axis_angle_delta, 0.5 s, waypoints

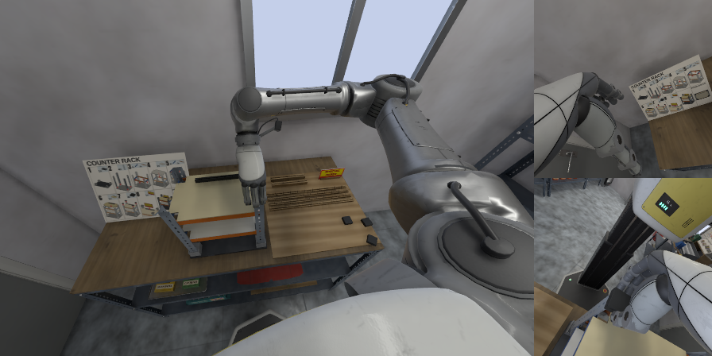R 435 -130 1183, -1 1 -100, -96 28 1, 32, tips 15 26 134, 26 74 135, 7 75 135, -11 70 131. L 537 442 1433, 0 0 -100, -100 0 0, 104, tips 9 10 133, 25 -112 135, 7 -113 135, -11 -113 131. Base. Head -23 47. Camera 129 -29 1600, 63 -27 -73, -39 -92 0

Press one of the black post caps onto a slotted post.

right position: 0.0 0.0 -1.5; rotation: -0.44 -0.09 0.89 0.4; gripper: 1.8; thumb: -0.4 1.5 -0.4; index: -0.2 -0.9 -0.2; middle: -0.1 -0.5 -0.2; ring: 0.0 0.0 0.0
left position: 0.0 0.0 0.0; rotation: 0.69 -0.68 0.24 0.1
base: 0.0 0.0 0.0
head: -0.1 0.1
